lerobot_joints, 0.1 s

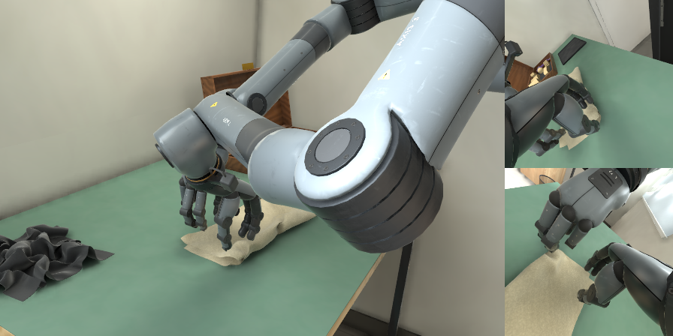R joints 75 18 -102 75 100 -26 -27, 507 123 838, 0 -6 -100, 1 100 -6, 40, tips 17 18 123, 26 75 124, 6 75 124, -13 40 67. L joints 7 47 -31 110 77 -72 -66, 408 170 846, -1 0 -100, 14 99 -1, 36, tips 17 -20 124, 26 -73 124, 6 -73 125, -13 -40 67. Torso joints 763. Base. Camera 42 745 1224, 48 -81 -34, -85 -52 4
{"right_j1.pos": 75.3, "right_j2.pos": 17.7, "right_j3.pos": -102.0, "right_j4.pos": 74.8, "right_j5.pos": 100.2, "right_j6.pos": -26.5, "right_j7.pos": -26.8, "right_grip.pos": 42, "right_thumb_x.pos": 17.0, "right_thumb_y.pos": 18.2, "right_thumb_z.pos": 123.0, "right_index_x.pos": 26.1, "right_index_y.pos": 74.9, "right_index_z.pos": 124.5, "right_middle_x.pos": 5.6, "right_middle_y.pos": 74.9, "right_middle_z.pos": 124.4, "right_ring_x.pos": -13.1, "right_ring_y.pos": 40.0, "right_ring_z.pos": 66.5, "left_j1.pos": 6.7, "left_j2.pos": 46.7, "left_j3.pos": -30.5, "left_j4.pos": 110.5, "left_j5.pos": 76.8, "left_j6.pos": -72.4, "left_j7.pos": -66.1, "left_grip.pos": 38, "left_thumb_x.pos": 16.5, "left_thumb_y.pos": -20.4, "left_thumb_z.pos": 123.7, "left_index_x.pos": 25.9, "left_index_y.pos": -73.1, "left_index_z.pos": 124.5, "left_middle_x.pos": 5.6, "left_middle_y.pos": -73.1, "left_middle_z.pos": 125.0, "left_ring_x.pos": -13.1, "left_ring_y.pos": -40.2, "left_ring_z.pos": 66.7, "t1.pos": 762.8, "forward.pos": 0.0, "left.pos": 0.0, "turn_left.pos": 0.0}

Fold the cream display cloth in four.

{"right_j1.pos": 74.9, "right_j2.pos": 16.9, "right_j3.pos": -101.5, "right_j4.pos": 73.7, "right_j5.pos": 100.2, "right_j6.pos": -26.7, "right_j7.pos": -27.7, "right_grip.pos": 42, "right_thumb_x.pos": 17.1, "right_thumb_y.pos": 18.1, "right_thumb_z.pos": 123.0, "right_index_x.pos": 26.0, "right_index_y.pos": 75.0, "right_index_z.pos": 124.5, "right_middle_x.pos": 5.6, "right_middle_y.pos": 75.0, "right_middle_z.pos": 124.3, "right_ring_x.pos": -13.3, "right_ring_y.pos": 39.9, "right_ring_z.pos": 66.2, "left_j1.pos": 7.0, "left_j2.pos": 46.4, "left_j3.pos": -31.1, "left_j4.pos": 110.4, "left_j5.pos": 76.7, "left_j6.pos": -72.5, "left_j7.pos": -66.4, "left_grip.pos": 38, "left_thumb_x.pos": 16.6, "left_thumb_y.pos": -20.3, "left_thumb_z.pos": 123.7, "left_index_x.pos": 26.0, "left_index_y.pos": -73.2, "left_index_z.pos": 124.5, "left_middle_x.pos": 5.6, "left_middle_y.pos": -73.2, "left_middle_z.pos": 125.0, "left_ring_x.pos": -13.3, "left_ring_y.pos": -40.3, "left_ring_z.pos": 67.1, "t1.pos": 762.8, "forward.pos": 0.0, "left.pos": 0.0, "turn_left.pos": 0.0}
